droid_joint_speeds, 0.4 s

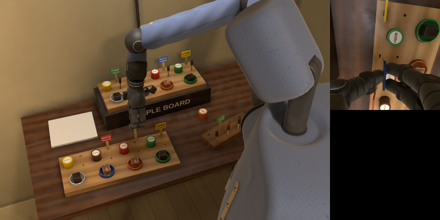R joints 78 81 -94 109 -69 -3 -10, 601 -579 145, 8 12 -99, -59 80 5, 0, tips 0 -13 176, 15 10 178, -15 10 178. Torso joints 887. Base. Camera 110 559 1298, 23 -71 -66, -96 -27 -4

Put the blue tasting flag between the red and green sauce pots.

[-0.07, -0.04, -0.01, -0.06, 0.09, -0.01, 0.06, 1.00, 0.000, 0.000, 0.000, 0.000, 0.000, 0.000, 0.000, 0.000, 0.000, 0.000, 0.000, 0.000, 0.000]
